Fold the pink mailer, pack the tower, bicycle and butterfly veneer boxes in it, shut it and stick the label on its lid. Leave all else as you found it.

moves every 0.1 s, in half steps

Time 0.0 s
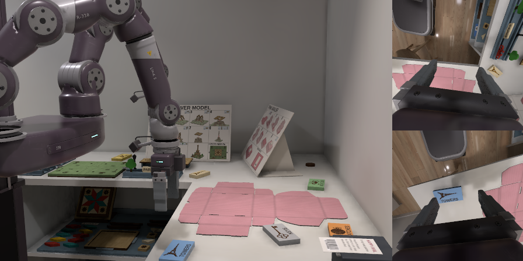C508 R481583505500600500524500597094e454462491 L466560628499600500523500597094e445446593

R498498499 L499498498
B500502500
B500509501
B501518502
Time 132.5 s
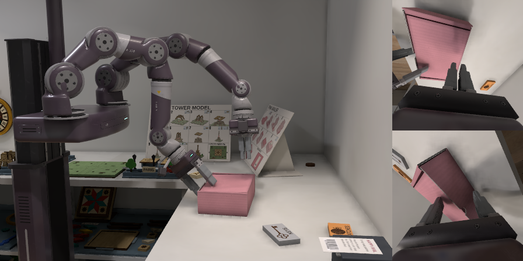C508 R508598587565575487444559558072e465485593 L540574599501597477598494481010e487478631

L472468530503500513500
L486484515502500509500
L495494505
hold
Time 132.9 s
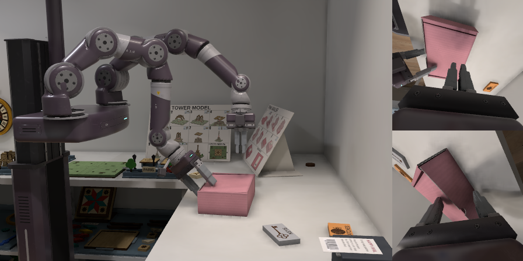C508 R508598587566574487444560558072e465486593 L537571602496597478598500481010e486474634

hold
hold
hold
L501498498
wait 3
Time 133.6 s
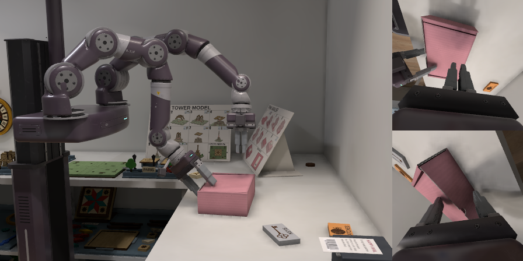C508 R508598587566574487444560558072e465486593 L537570601496597478598500481010e486475633

R474462495501500502500 L506500541500506500500
R451420483500498500460 L514500582500510500500
R443418450491494494460 L512496598500512500500
R445442411483492487500 L512496598501514498500
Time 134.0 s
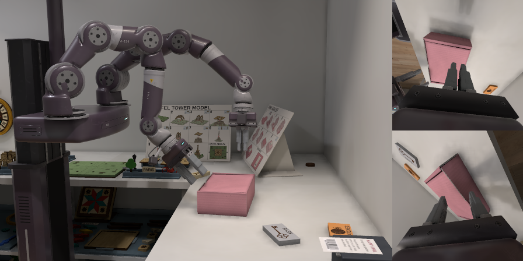C508 R500586582567573486444562555038e460474591 L540571616494597478597500475010e488474641

R476462386479492484500 L514498597501514498500
R513474377478490482500 L514500588502512501500
R544484379476490481500 L509500554
R561486384477492484500 L502500517
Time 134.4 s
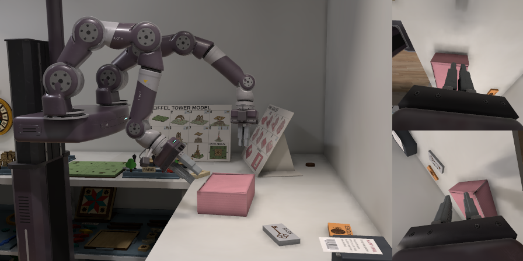C508 R499580561575563482448574542031e464476569 L543570633493597478594500467010e490475651

R569486388479492484500 L498498501
R573488389479492484500
R578488392481492487500
R581488397485494488500
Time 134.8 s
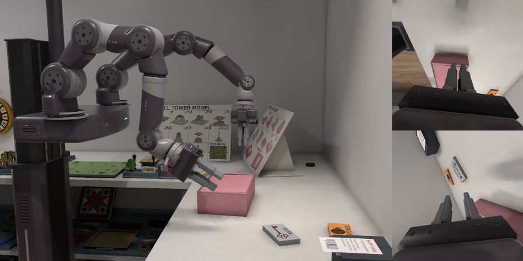C508 R517578534584550478455586525031e465480548 L543570633493597479594500467010e490475651

R580490399486494490500
R582490400488496491500
R582490401490496491500
R583490404489496493500
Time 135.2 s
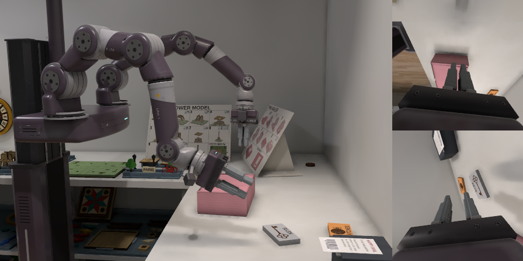C508 R533578515587543478460590517031e465486534 L543571633493597479594500467010e490475651

R578490409491498494500
R569490419491498494500
R545492446
R520494472496500499500
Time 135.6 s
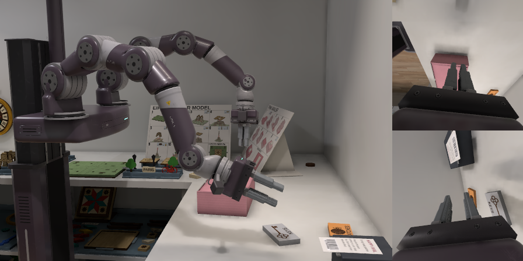C508 R550577496590538478463592510031e467495527 L543571633493597479594500467010e490475651

R506492491
R500494500
hold
hold
hold
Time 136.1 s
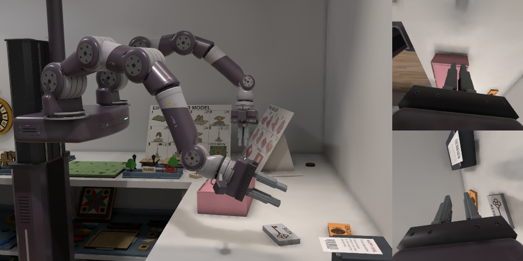C508 R551576494590538477463593509031e467495527 L543571633493597479594500467010e490475651

hold
hold
R499498502 L497498503
hold
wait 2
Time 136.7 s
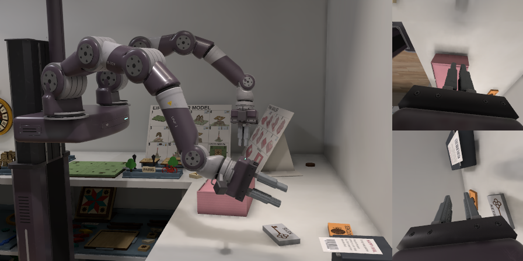C508 R551577495590538477463593509031e467496527 L543571634493597479594500467010e490475651

B500496501
B501486504
B502471508
R498500493 B502458512
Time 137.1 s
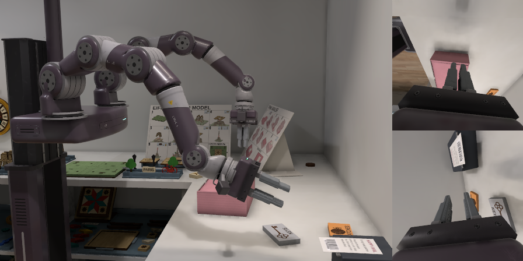C508 R552576490590538479463593508031e467496522 L542571629493597478595500469010e489475646

B503448515
B503443517
B503443517
B503448515
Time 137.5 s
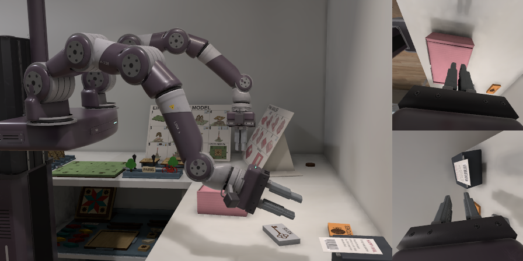C508 R554577474591538483463593507031e468495502 L538570612494598479596500473010e484475627

B503457512
B502469509
B501484505
hold
